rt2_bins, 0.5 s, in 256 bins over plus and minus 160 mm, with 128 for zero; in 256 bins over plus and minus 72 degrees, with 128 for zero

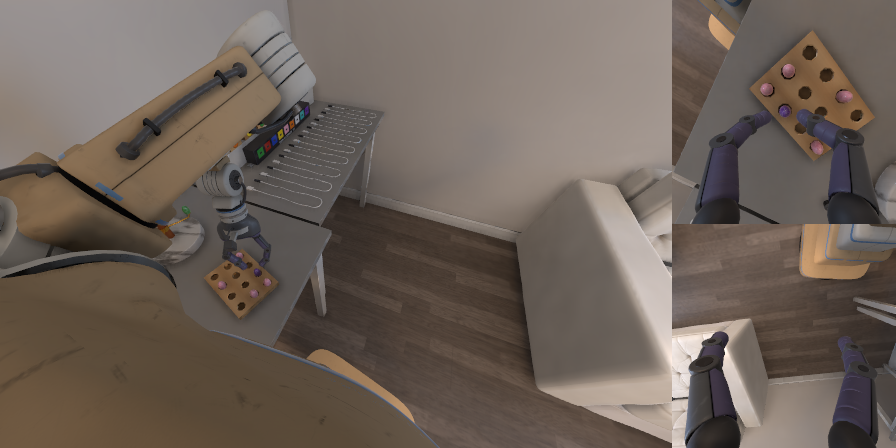R 340 -376 302, 0 0 -100, 0 100 0, 126, tips 0 -74 146, 0 74 147. L 222 383 72, -19 -18 -97, -69 72 0, 29, tips 0 23 146, 0 -23 146. Base. Head 32 50. Camera 88 40 586, 54 34 -77, 53 -85 0

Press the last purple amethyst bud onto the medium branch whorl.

0 128 128 128 128 128 128 0 128 128 128 128 128 128 128 129 121 128 128 128 196 128 128 128 128 128 128 128 128 128 128 128
